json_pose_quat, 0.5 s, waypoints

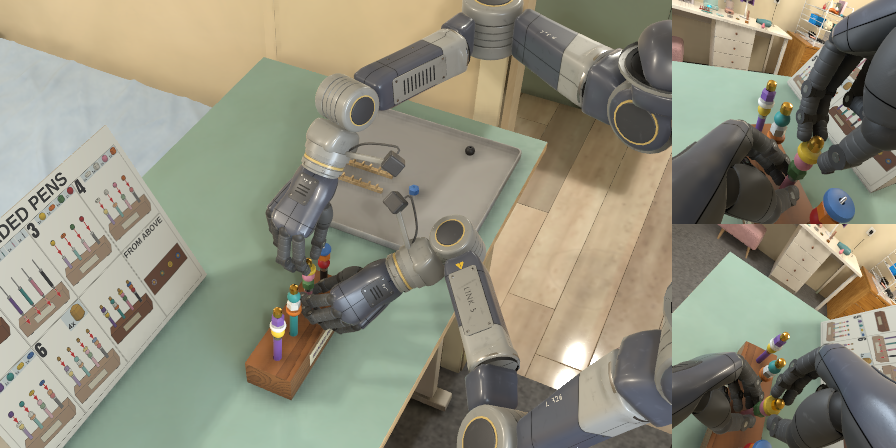R 543 -87 157, -1 -1 -100, 52 85 -2, 16, tips 15 31 124, 24 62 126, 7 62 125, -10 40 65, -22 40 59. L 538 -80 86, 74 -35 -58, -43 -90 0, 6, tips 15 -37 124, 21 -58 125, 4 -58 126, -12 -53 122, -27 -54 109. Base. Camera 393 808 1111, 9 -71 -70, -99 -12 0
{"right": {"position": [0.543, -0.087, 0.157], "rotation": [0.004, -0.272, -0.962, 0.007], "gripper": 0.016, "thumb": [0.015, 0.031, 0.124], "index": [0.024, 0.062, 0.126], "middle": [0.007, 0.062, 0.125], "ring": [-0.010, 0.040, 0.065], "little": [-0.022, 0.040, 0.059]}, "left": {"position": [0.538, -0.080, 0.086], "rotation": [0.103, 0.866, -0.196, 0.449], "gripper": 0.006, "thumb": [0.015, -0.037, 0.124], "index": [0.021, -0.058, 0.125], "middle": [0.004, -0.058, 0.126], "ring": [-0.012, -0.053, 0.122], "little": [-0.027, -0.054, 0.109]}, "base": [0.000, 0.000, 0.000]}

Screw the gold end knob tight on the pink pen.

{"right": {"position": [0.544, -0.086, 0.156], "rotation": [0.000, -0.030, -1.000, 0.004], "gripper": 0.000, "thumb": [0.015, 0.040, 0.124], "index": [0.024, 0.054, 0.125], "middle": [0.007, 0.054, 0.125], "little": [-0.021, 0.039, 0.059]}, "left": {"position": [0.539, -0.080, 0.086], "rotation": [0.104, 0.865, -0.195, 0.450], "gripper": 0.000, "thumb": [0.017, -0.049, 0.120], "index": [0.020, -0.049, 0.121], "middle": [0.005, -0.054, 0.124], "little": [-0.027, -0.055, 0.109]}}
